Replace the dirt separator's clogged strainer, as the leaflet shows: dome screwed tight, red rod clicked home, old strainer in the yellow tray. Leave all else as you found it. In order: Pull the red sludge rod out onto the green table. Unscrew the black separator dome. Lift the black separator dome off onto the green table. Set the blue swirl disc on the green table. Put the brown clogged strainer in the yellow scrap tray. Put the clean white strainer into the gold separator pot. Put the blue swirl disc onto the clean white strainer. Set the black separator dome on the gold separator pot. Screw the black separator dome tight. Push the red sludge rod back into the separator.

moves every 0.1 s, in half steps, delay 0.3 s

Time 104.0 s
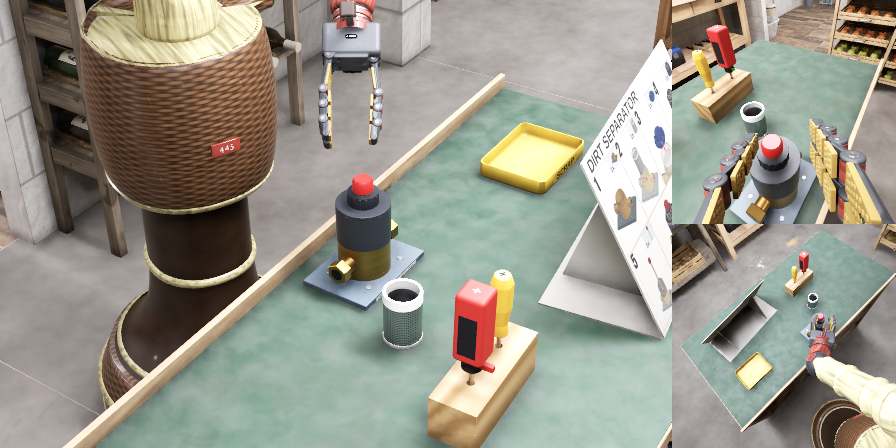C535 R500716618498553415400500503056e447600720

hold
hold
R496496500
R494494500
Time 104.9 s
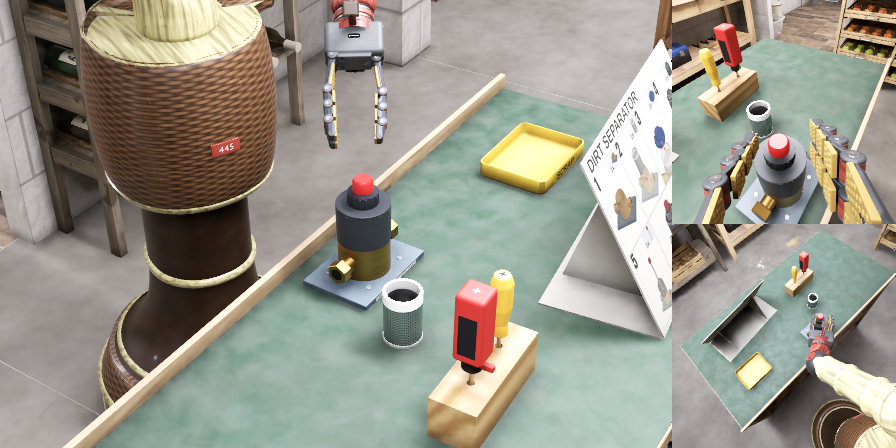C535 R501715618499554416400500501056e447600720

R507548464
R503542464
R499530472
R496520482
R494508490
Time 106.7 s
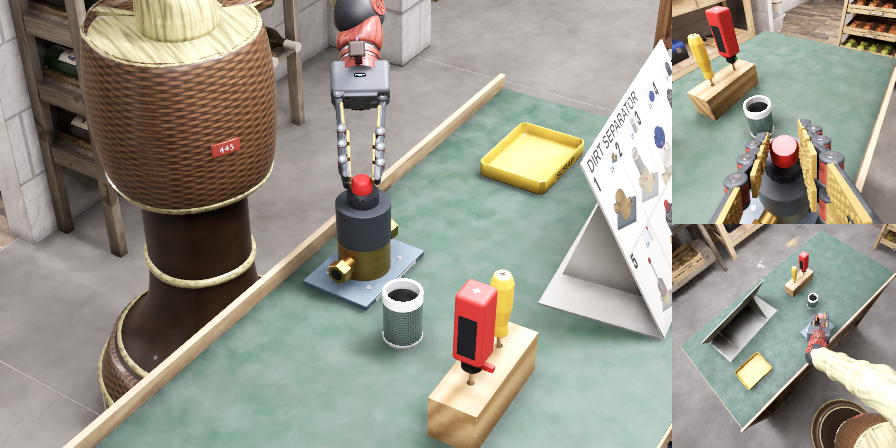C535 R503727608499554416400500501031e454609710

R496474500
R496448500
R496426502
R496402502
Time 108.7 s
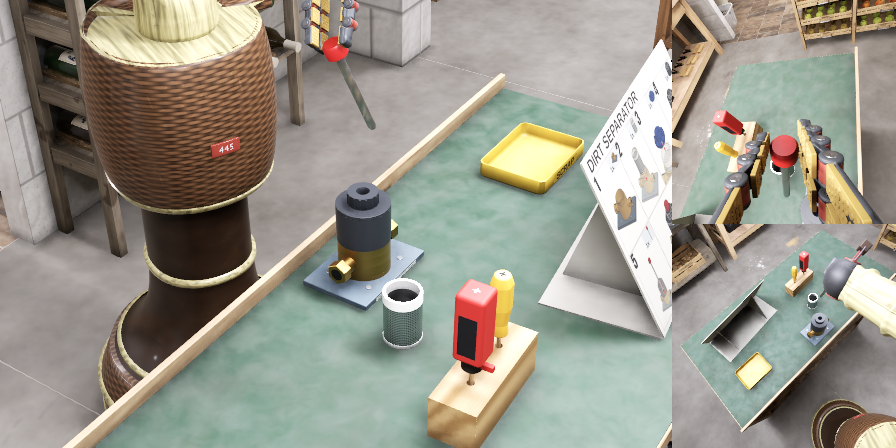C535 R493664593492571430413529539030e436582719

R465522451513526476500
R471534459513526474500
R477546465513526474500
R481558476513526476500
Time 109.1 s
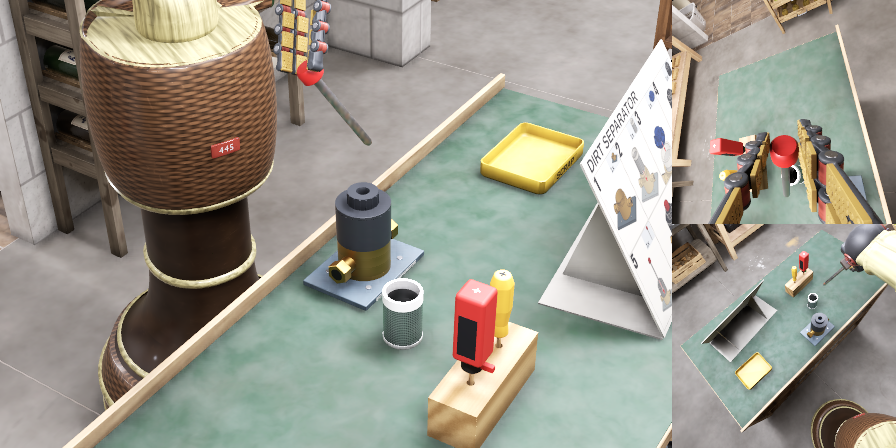C535 R485666578493579439429539558030e437584708

R486566484513526476500
R490576492513526474500
R494580496513526474500
R494582498515526474500
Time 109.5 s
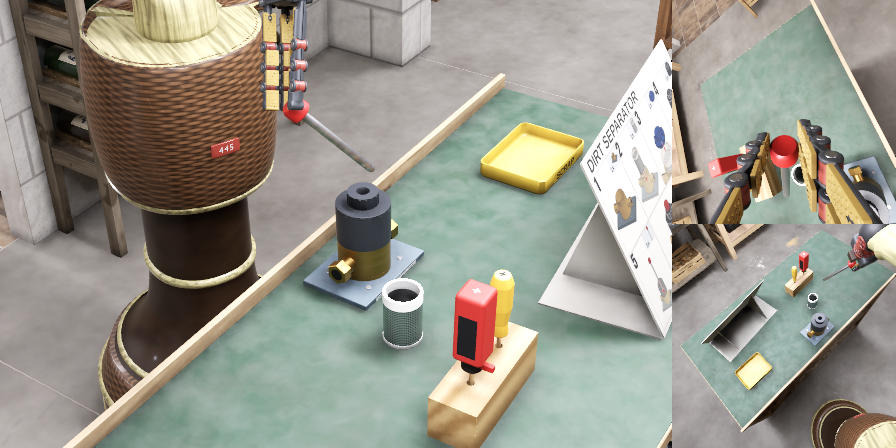C535 R480676571497586449449543575030e438589698

R494582498515526474500
R496584498515526474500
R496584498513526474500
R496582496513526474500
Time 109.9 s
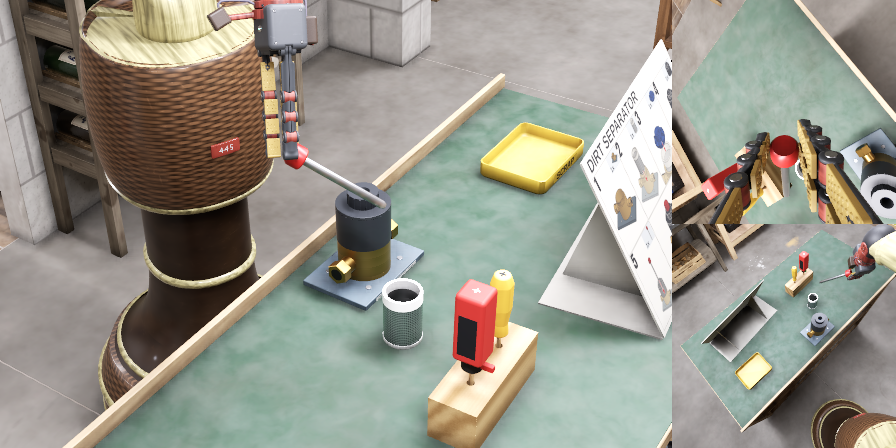C535 R479693569503590458473542587030e438594690

R494582498515526474500
R494582498513526474500
R496582498513526474500
R496582498513526474500
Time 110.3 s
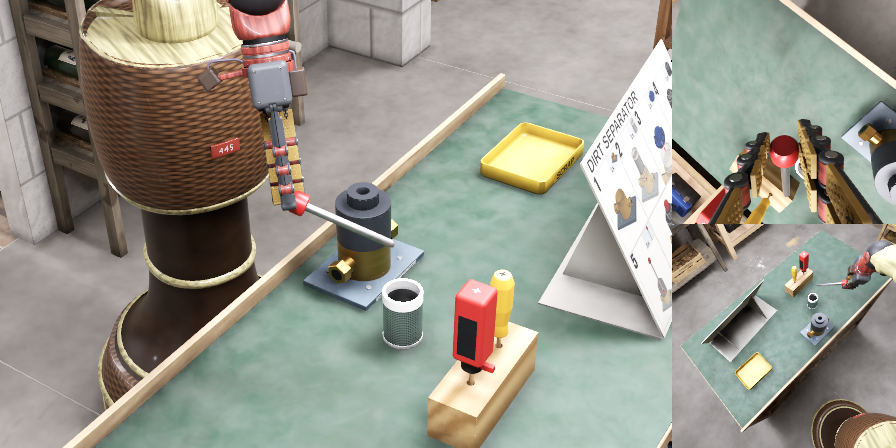C535 R478711568513593465498535594030e437600681

R496582498515526474500
R496582498513526474500
R496582498513526474500
R496580498513526474500
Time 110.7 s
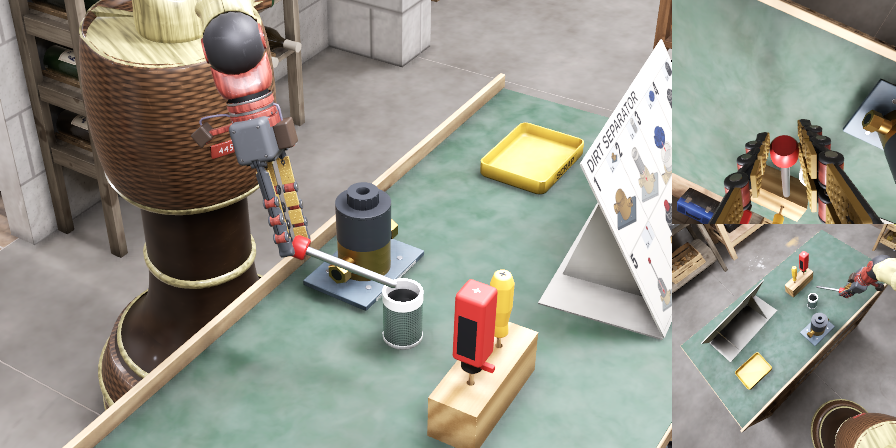C535 R478729567524593471522524595030e436609672

R498578498513522476500
R498570500508516482500
R498560502504510490500
R500548504
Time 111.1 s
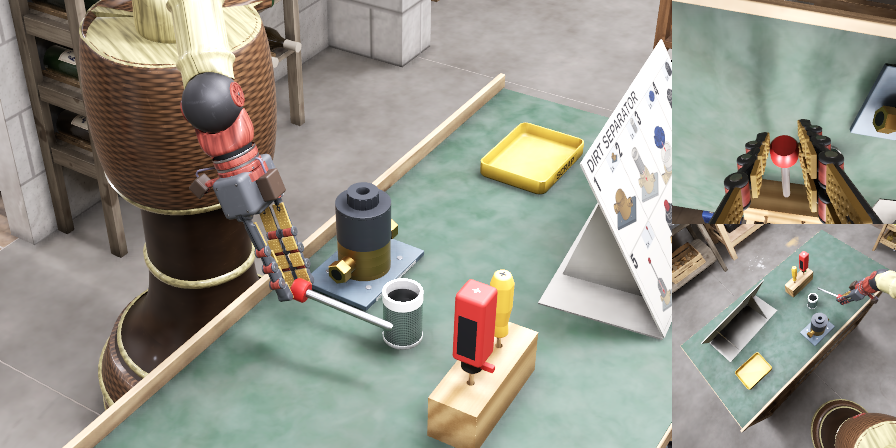C535 R477747565535590475543508590030e434620663

R502540506
R502528504
R500518502500500500514
hold
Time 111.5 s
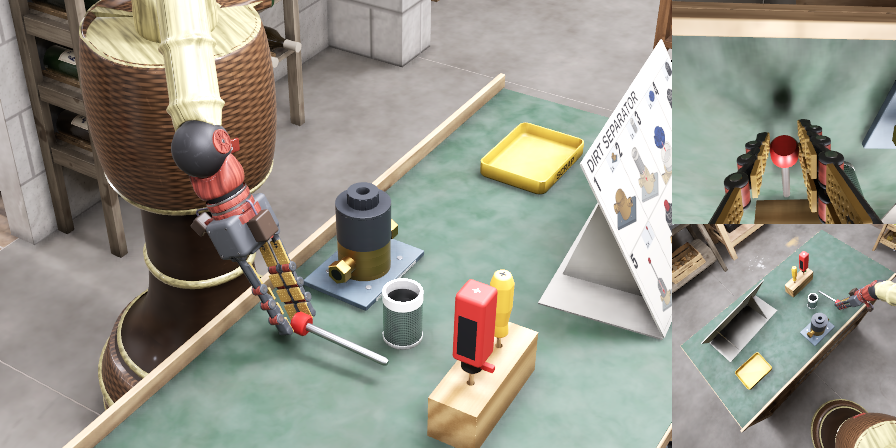C535 R477762565540588476551500586030e432630658

hold
hold
hold
hold
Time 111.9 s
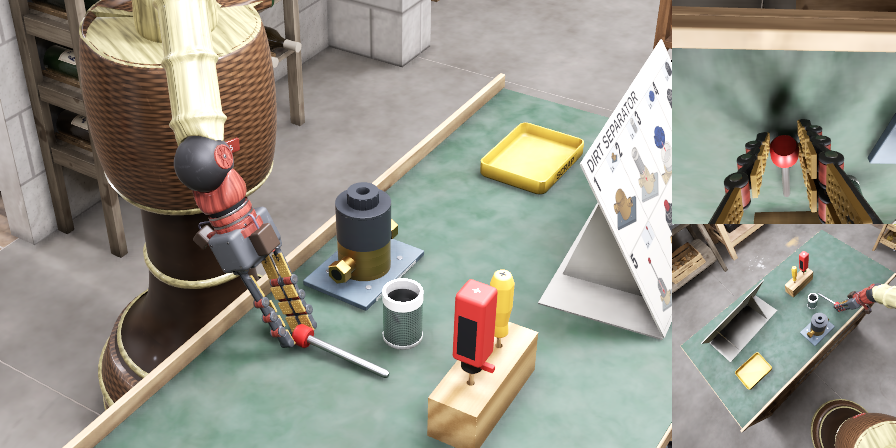C535 R477766565540588476551500586030e433633656

hold
hold
hold
hold
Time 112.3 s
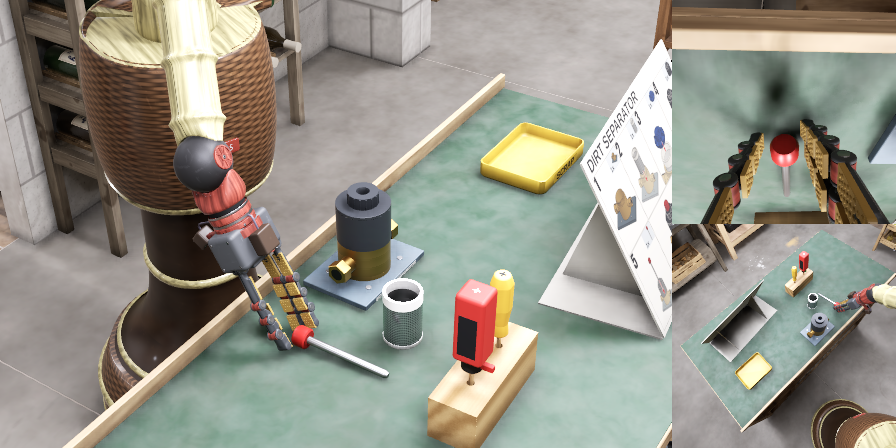C535 R477766565540588476551500586044e433633656

R494478508500500500511
R488454514
R486424518500504502500
R491410524504512504540
R505404526510520508540
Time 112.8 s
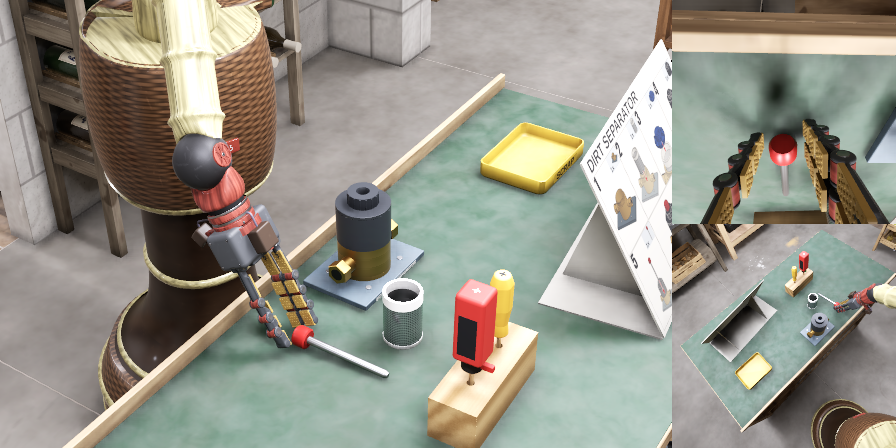C535 R476764566540588477551499586044e432632657

R517404528516526510540
R523404529518530512540
R523406531518530512540
R529414539516530514539
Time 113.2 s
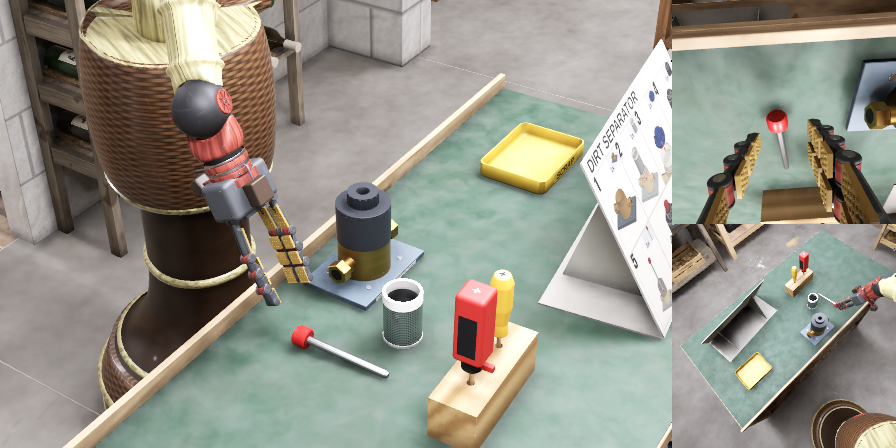C535 R475747570535591476559498580055e432618665

R535428547516530514500
R543450557518530512500
R551468565518530512500
R556486573518530512500
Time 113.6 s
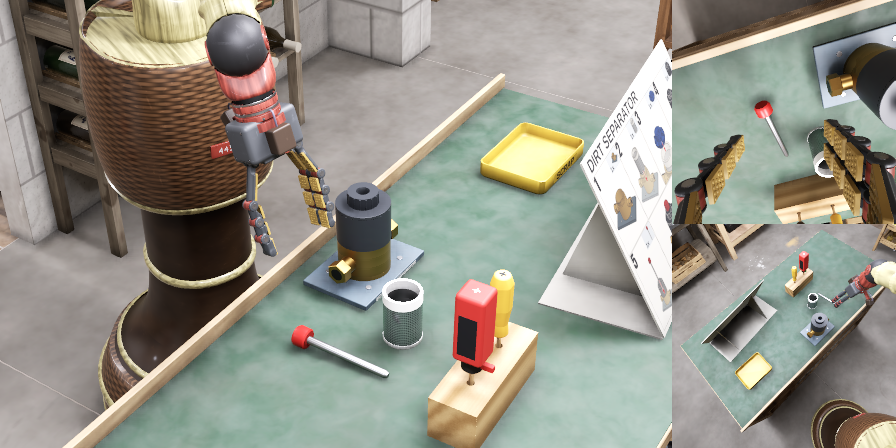C535 R480729577522596481576496565089e437606674

R560498577516530512500
R558512579516530512500
R556518573516528512500
R543518559514522508500
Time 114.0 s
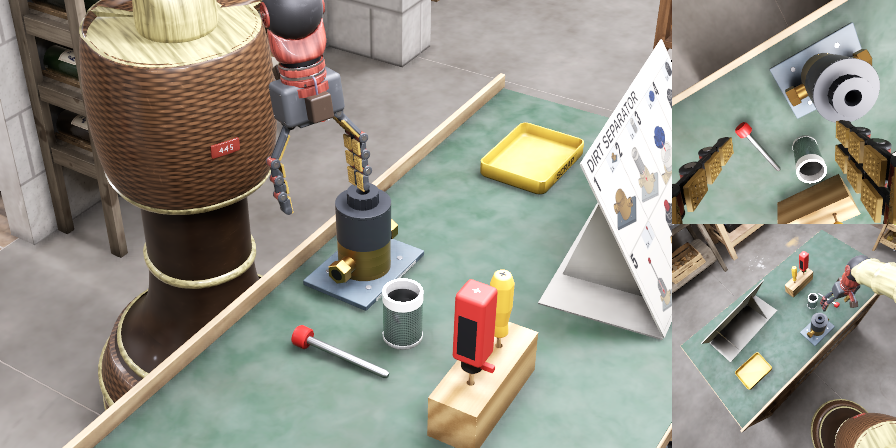C535 R491724591510599489588496546106e444602680

R529514541510516504500
R512506522506508502500
R502500508
hold
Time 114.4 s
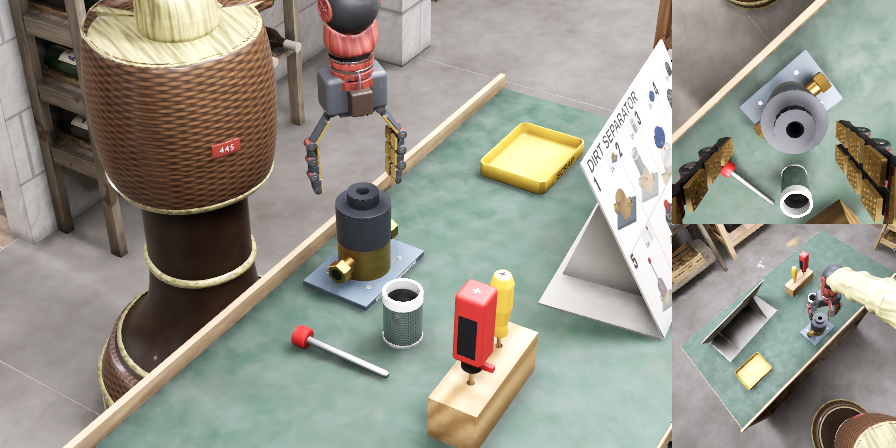C535 R502728605501600498596500529106e453603683

hold
R502516500
R506534500500500500492
R504544502
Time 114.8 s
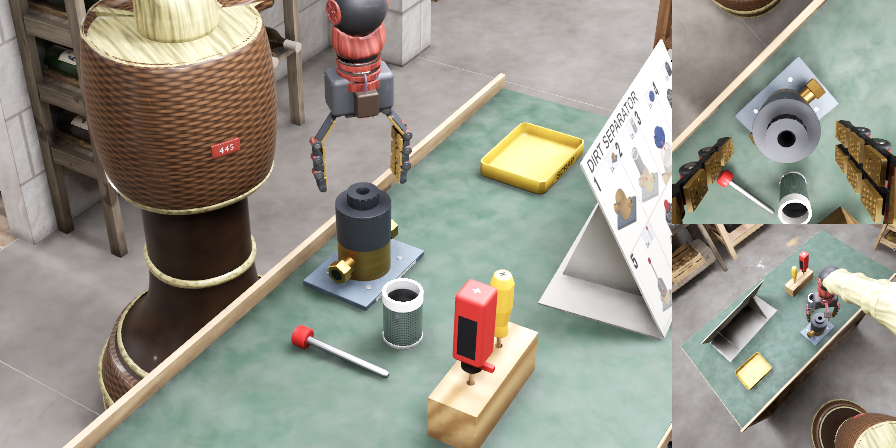C535 R503729607500600500596500527106e455604682

R502540500
R498532502
R496522502
R496510502
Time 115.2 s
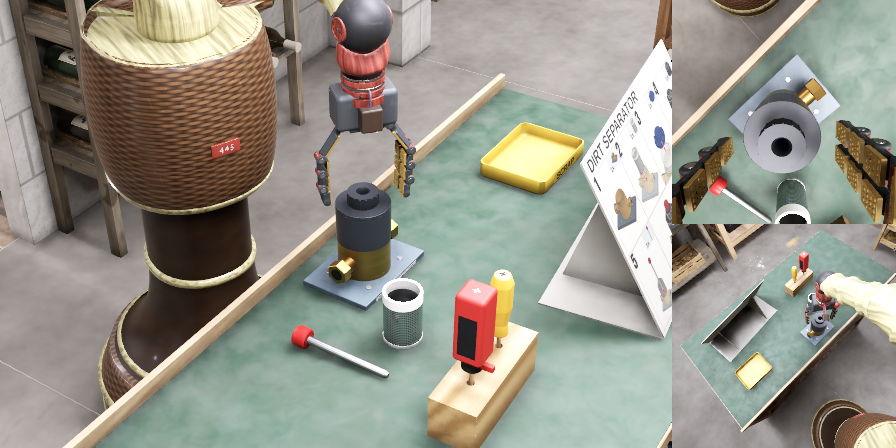C535 R504736606499600500596501527106e457607680

hold
hold
R496498500500500498472
hold
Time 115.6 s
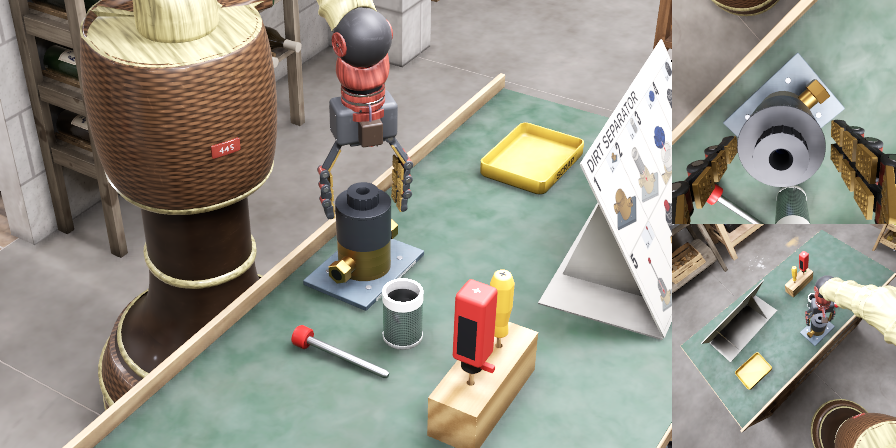C535 R504741606500600500596500527098e458610679

hold
R498496502
hold
hold
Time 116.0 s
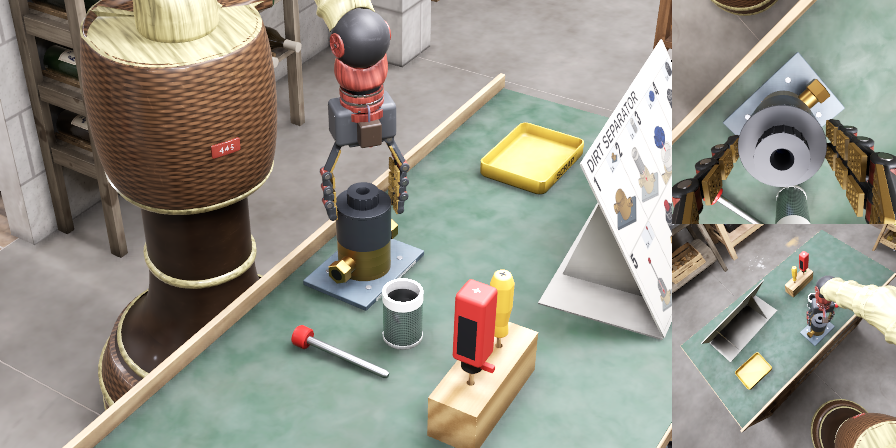C535 R504741606500600500596500527086e457610678

hold
hold
R502498502500460500500
R502498502500418500500
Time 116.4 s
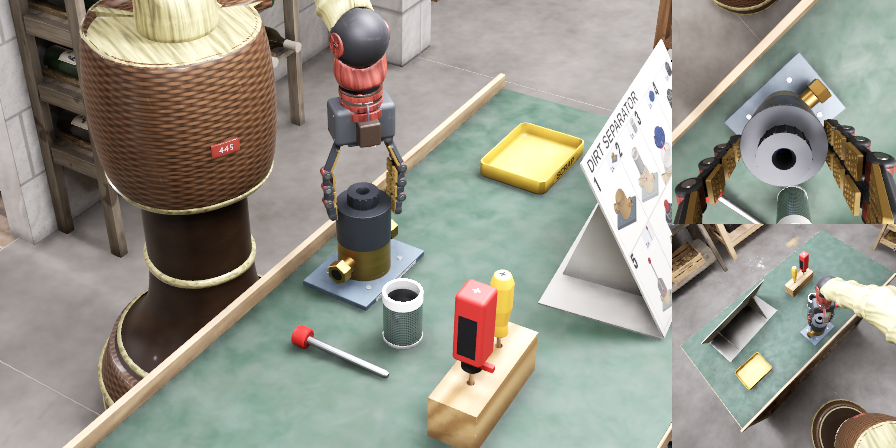C535 R504741606500600500596500527084e457610678

R502498502500398500500
R502498502500396502500
R502498502500396502500
R502498502500398502500
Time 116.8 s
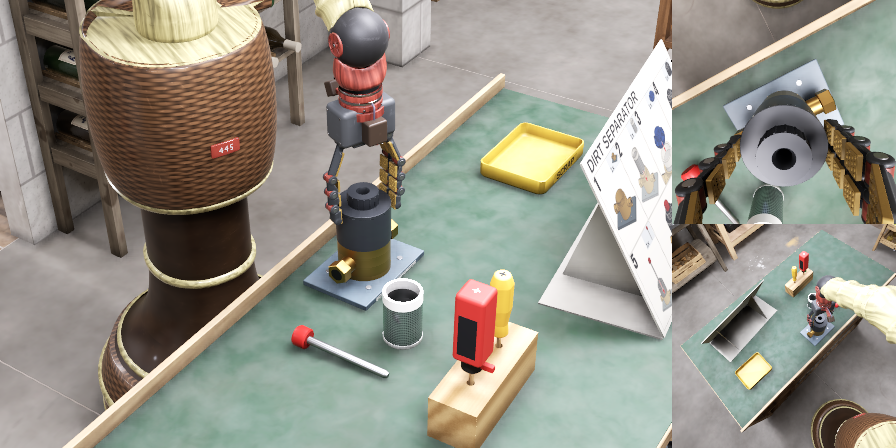C535 R504741606500600500580500560084e457610678

R502498502500398502500
R502498502500396500500
R500498502500396500500
R500498502500398500500
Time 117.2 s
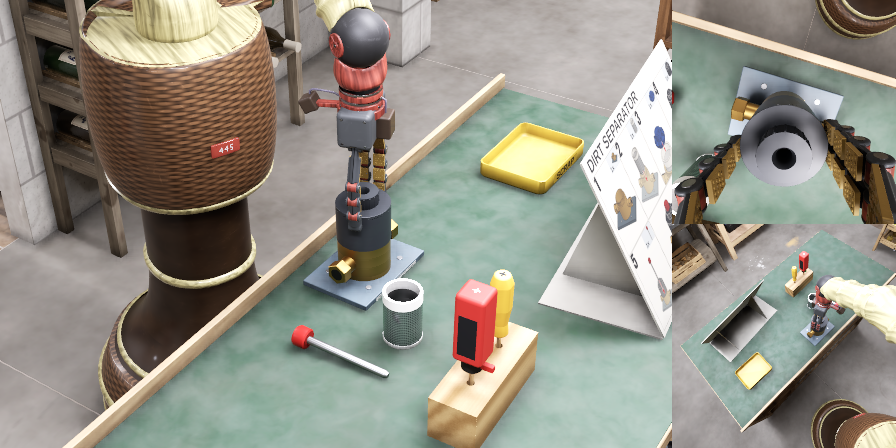C535 R504740606500600501518499598084e457610678

R500498502500398500500
R502498502500398500500
R502498502500398500500
R502498502500398500500
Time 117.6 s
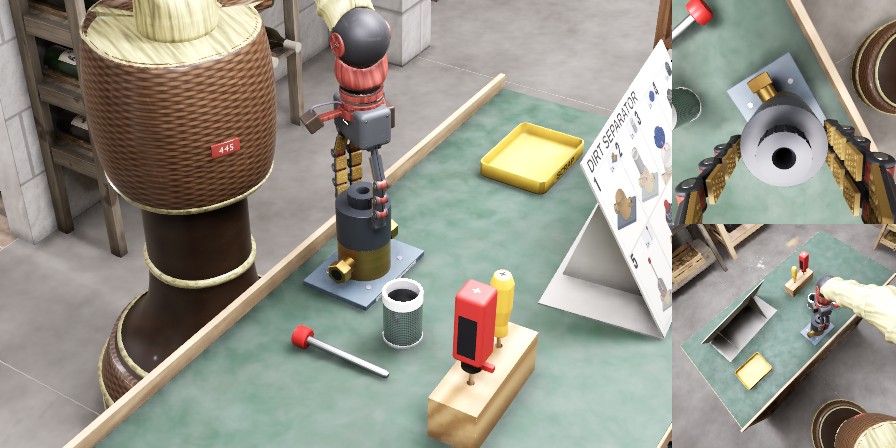C535 R504740606500600500447500585084e458610678

R502498502500396500500
R502498502500404502513
R502498502500438502500
hold
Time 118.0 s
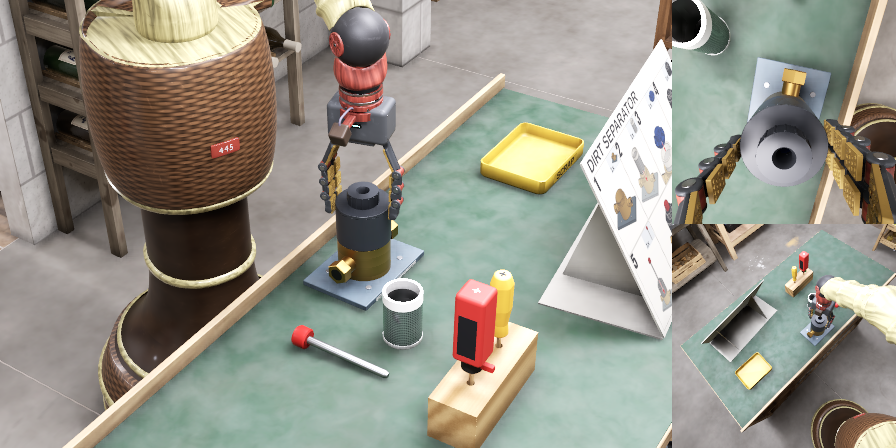C535 R504740606500600500403500526084e457610678

hold
hold
hold
hold
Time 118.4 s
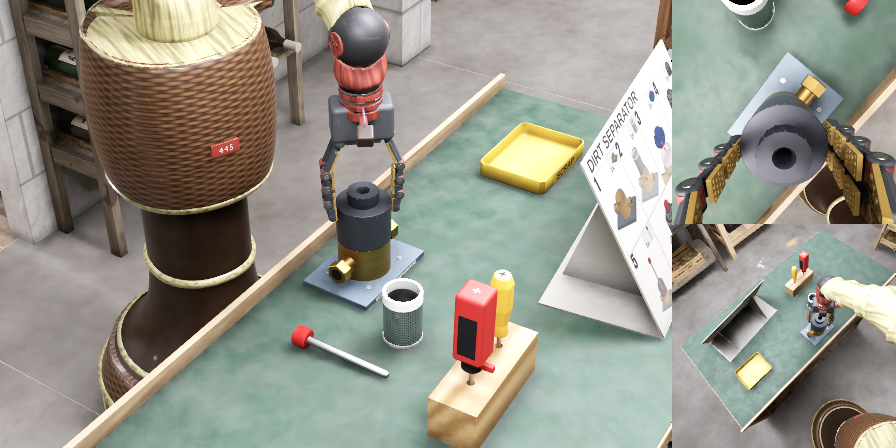C535 R504740606500600500401500489085e457610678

hold
hold
R496496500
R496496500500508498500
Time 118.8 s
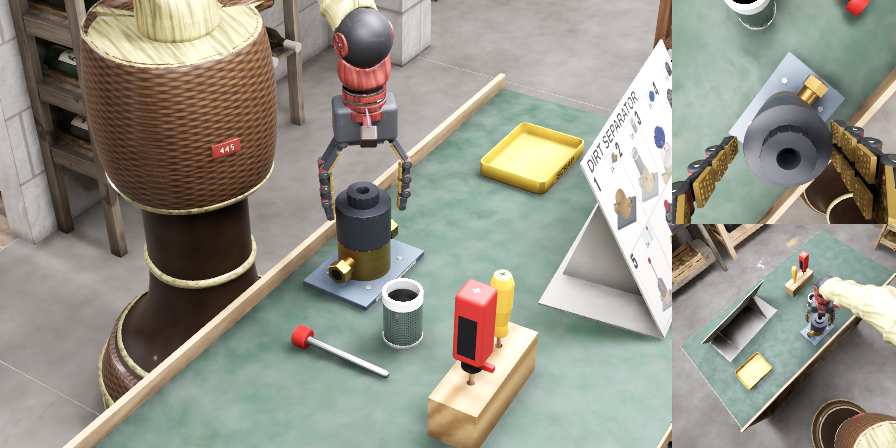C535 R505740607499600500401499490098e458610678

R496496500500546498500
R496496502500588500500
R498496502500610500500
R498498500498614498500
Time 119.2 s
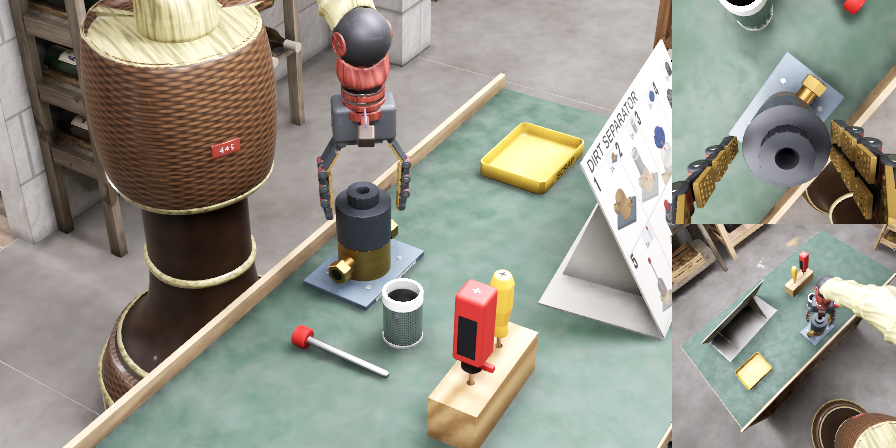C535 R504740606500600500400500495097e458610678

R498498500498614498500
R496496502500614500500
R498496502500614500500
R498496500500614498500
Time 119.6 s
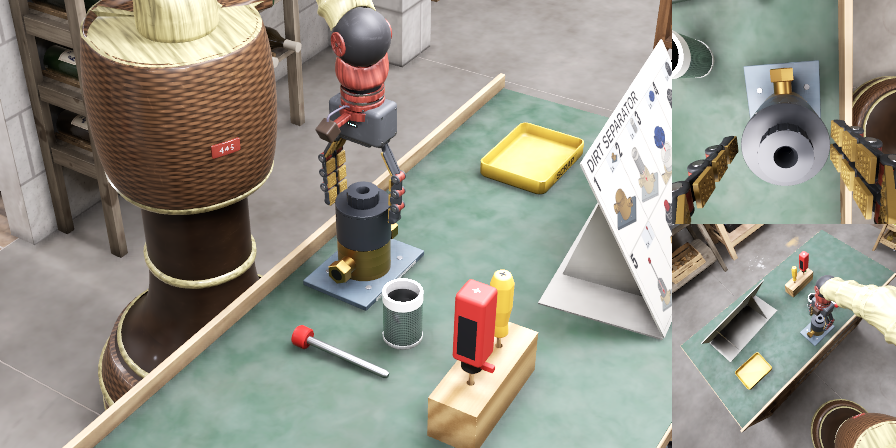C535 R504740606500600500426500568097e457610679

R498496500500614498500
R496496500500614498500
R498496502500614500500
R498496502500614500500
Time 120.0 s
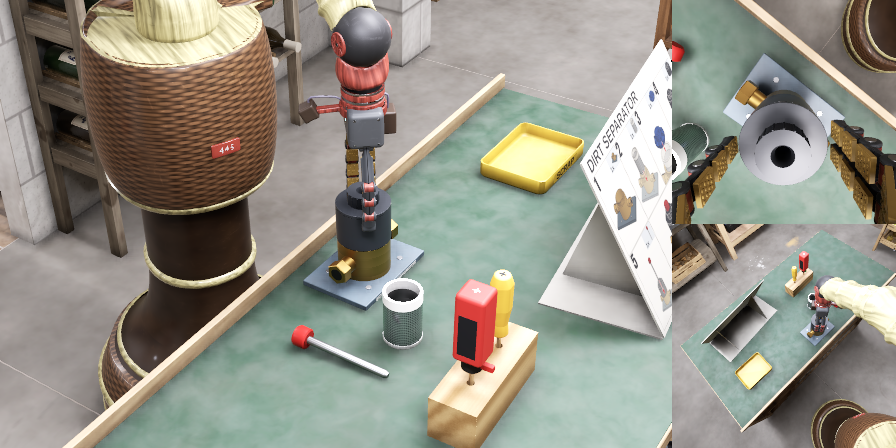C535 R504740606500600500501500600098e457610679

R498496500500614498500
R496498500500614498500
R496496500500614498500
R498496502500612500500
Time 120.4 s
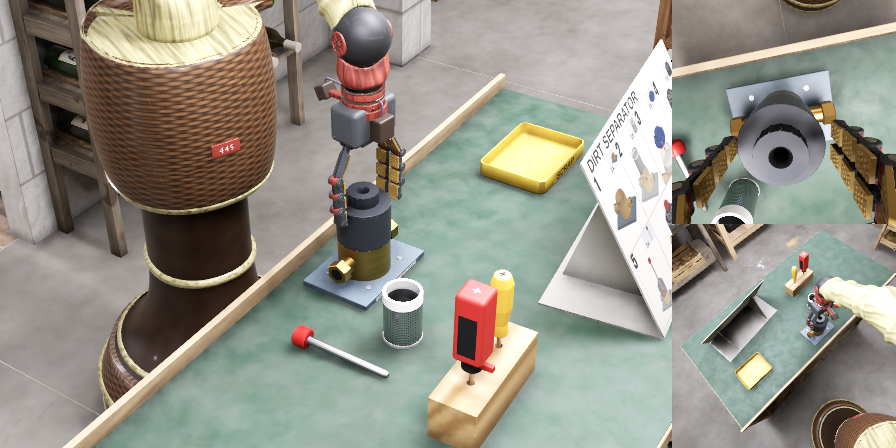C535 R505740607500600500575500566098e458610679

R498496502500612500500
R498496502500614498500
R496496500500614498500
R496496500500614498500
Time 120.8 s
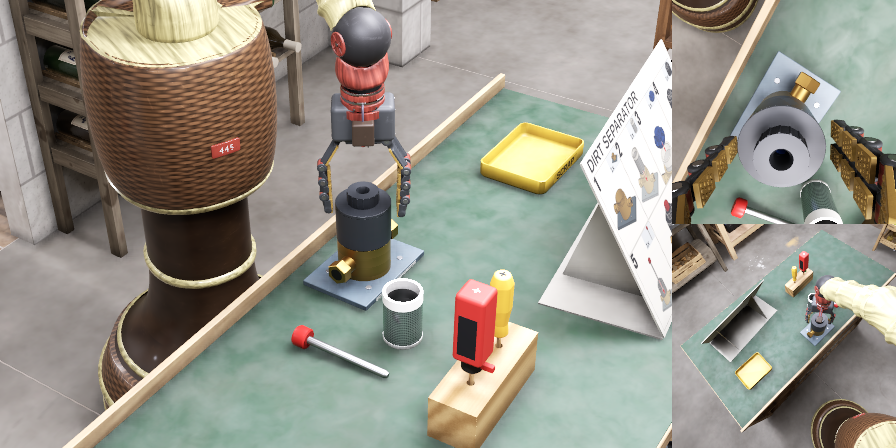C535 R504740607500600500599500489097e457610679

R498498500500614500500
R498496502500614500500
R498496502498614498500
R498496502498614498472
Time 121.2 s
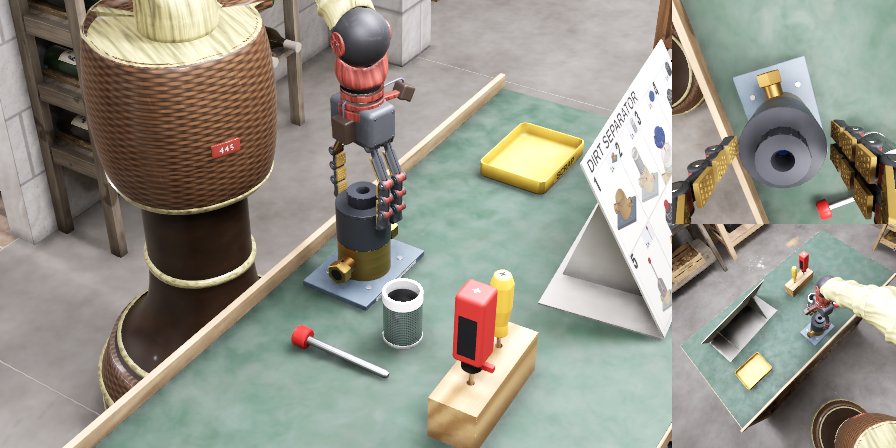C535 R504740606500600500558500418098e457610679

R496496502500614498500
R498496500500606500500
R498498500500566500500
R498498502500524500500
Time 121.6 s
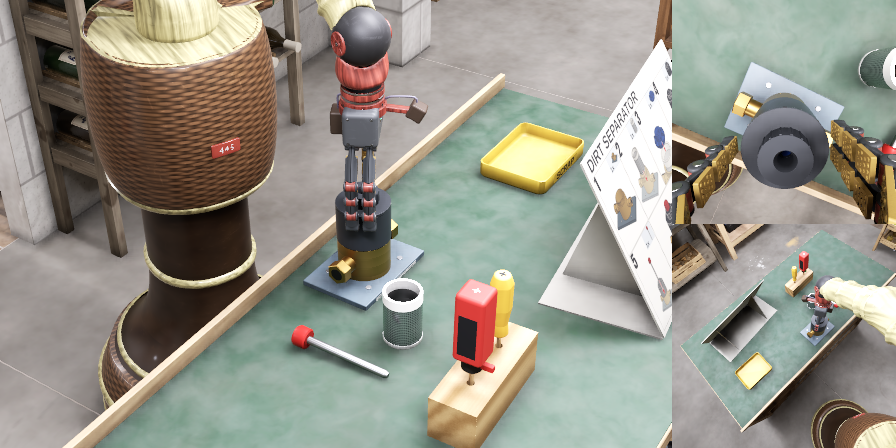C535 R504740607500600500478500402097e457610679

hold
hold
hold
hold
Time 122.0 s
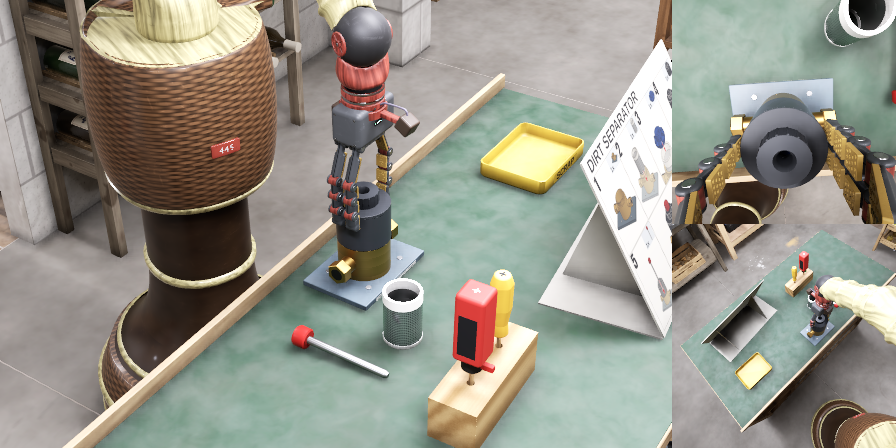C535 R504740606500600500441500419085e457610679

R498498504500452500500
R498498504500406500500
R498498504500386500500
R496498504500386502500
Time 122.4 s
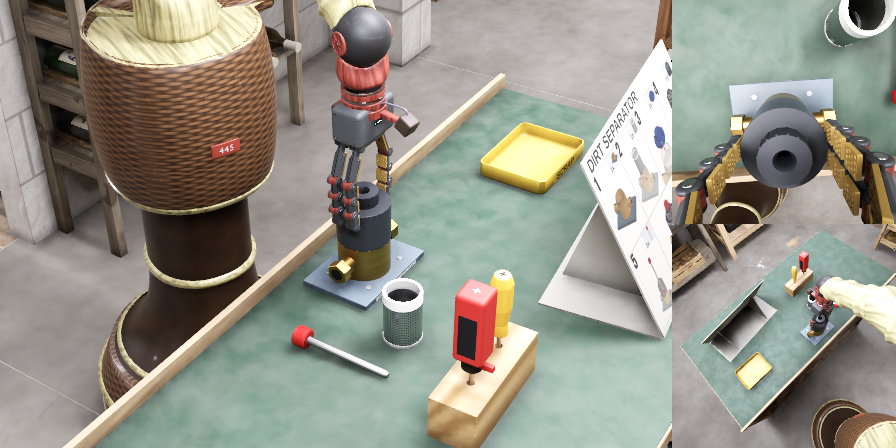C535 R504740606500600500444500417084e457610679

R496498502500386502500
R496498502500386502500
R498498500500386502500
R498498500500386502500
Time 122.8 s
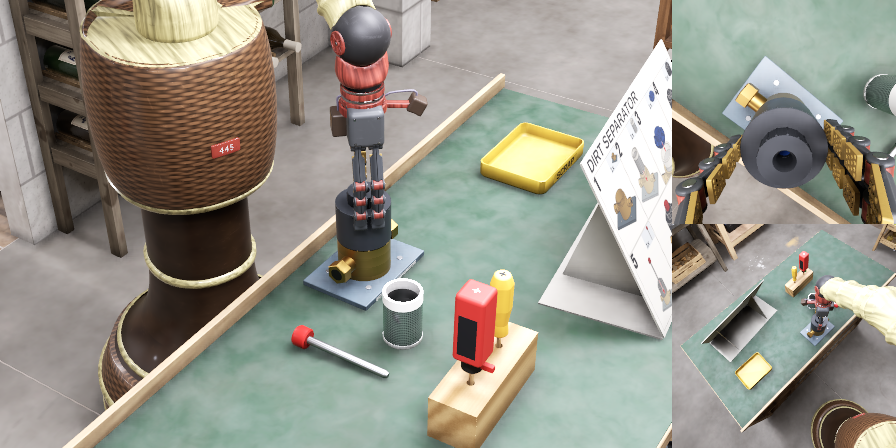C535 R504740606500600500522500402084e457610679

R498498498500386502500
R498498498502386502500
R500498498502386502500
R500498496500386502500
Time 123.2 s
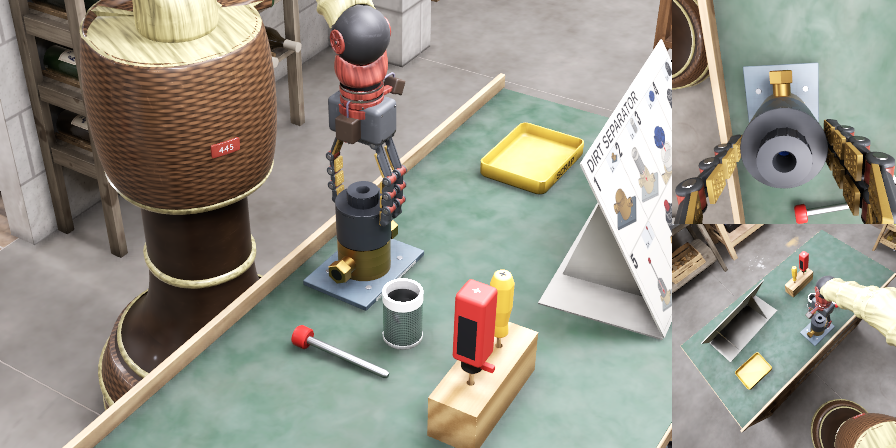C535 R504740607500600499587499451084e457610679

R502498496500386502500
R502498496500386504500
R504498498498386502500
R504498498496386502500
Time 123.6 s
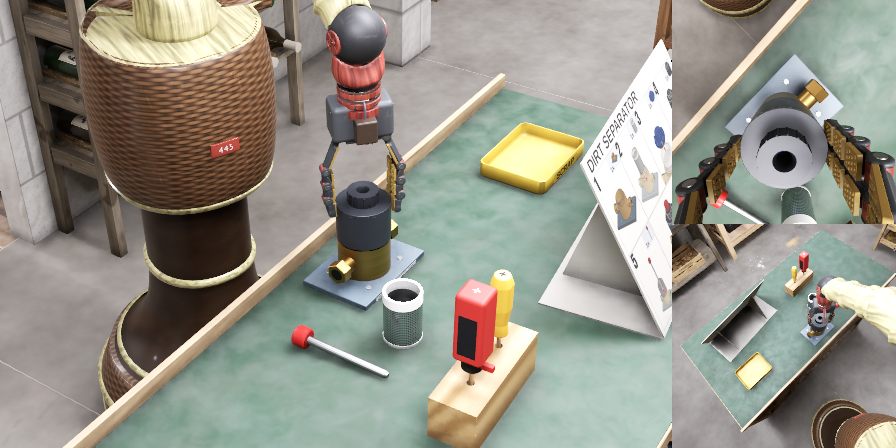C535 R504740607501600500595499532084e457610679

R506498498496386502500
R506498500496384502500
R506498500496384500500
R506498502496386500500
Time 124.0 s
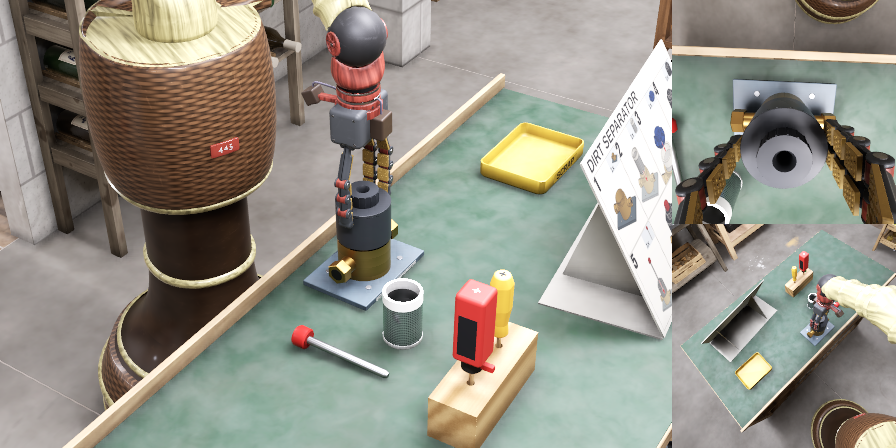C535 R503740607501600502540498592084e457610678

R506498502496386500500
R506498504498386500500
R506498504498386498500
R504498504498386498500
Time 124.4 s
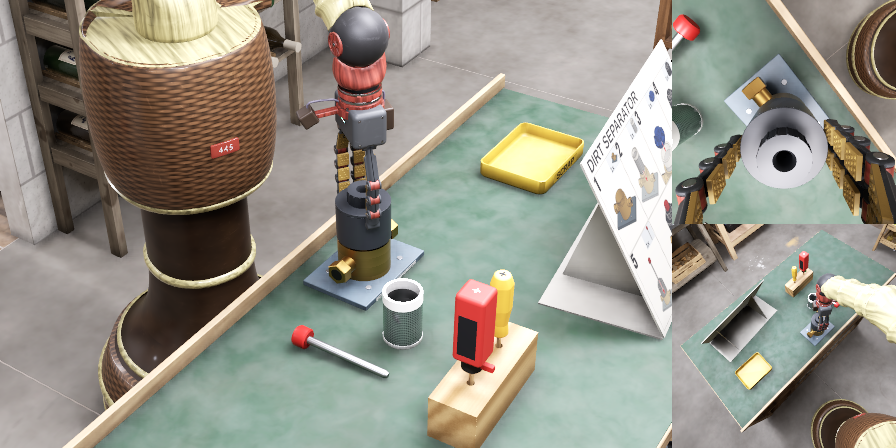C535 R503740606499600501458498591084e457610678

R504498506500386498500
R504498506500394498514
R502498506500432498500
hold
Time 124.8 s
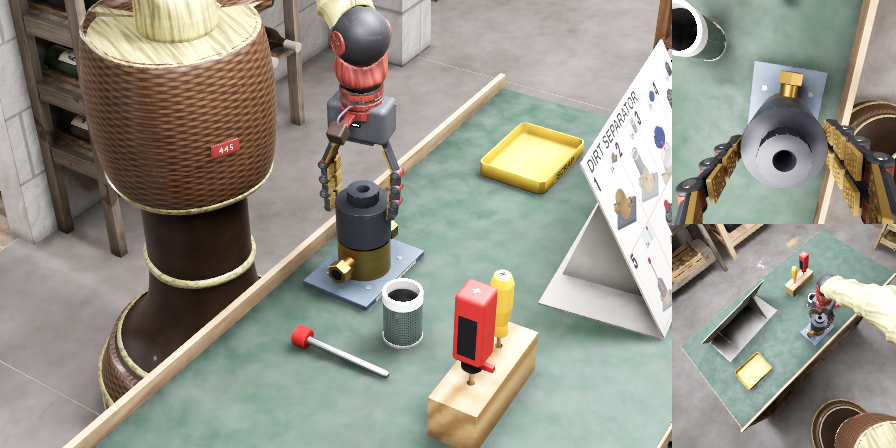C535 R504740606499600501405499530084e457610678

hold
hold
R498496500500500500500
hold
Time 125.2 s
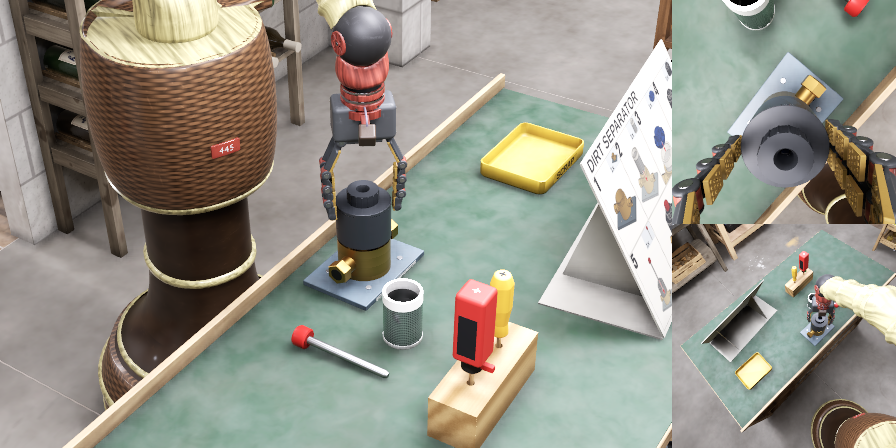C535 R504740606500600500401500489091e457610679

hold
R496496502498508500500
R496496502498548498500
R498496502500588498500
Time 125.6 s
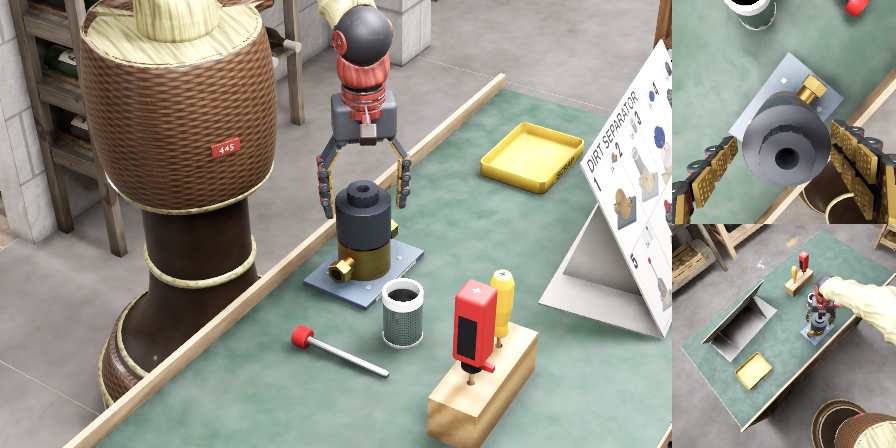C535 R504740606499600500401499489098e457610679

R498496500500610498500
R498498500500614500500
R498498500500614500500
R498498502500614498500
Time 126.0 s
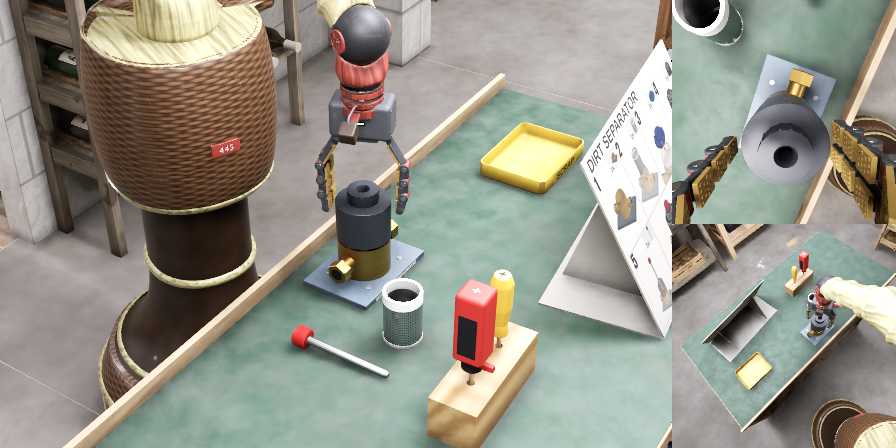C535 R504740607500600500405500532098e457610679

R496496502500614498500
R496496502500614498500
R496496500500614500500
R498496500500614500500
